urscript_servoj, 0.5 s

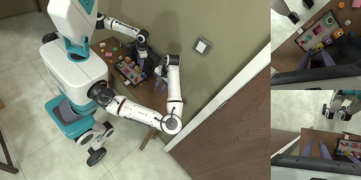R joints 111 71 -87 116 -74 108 -131, 368 -334 197, 0 0 -100, 4 100 0, 30. L joints 99 1 -91 72 95 -88 40, 492 -68 120, 8 -5 -100, 53 85 0, 51. Torso joints 293. Base. Camera -204 -559 980, 48 33 -81, 71 -69 14
servoj([1.9330, 1.2466, -1.5127, 2.0173, -1.2835, 1.8767, -2.2800]) # right
rq_move(196) # right
servoj([1.7220, 0.0089, -1.5841, 1.2534, 1.6568, -1.5293, 0.6904]) # left
rq_move(154) # left
set_torso([0.293])
set_base([0.000, 0.000, 0.0000])

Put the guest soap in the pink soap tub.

servoj([1.9342, 1.2459, -1.5120, 2.0172, -1.2829, 1.8785, -2.2793]) # right
servoj([1.7268, 0.3805, -1.6122, 1.5963, 1.6730, -1.5320, 0.7383]) # left
set_base([0.000, 0.000, -0.0001])
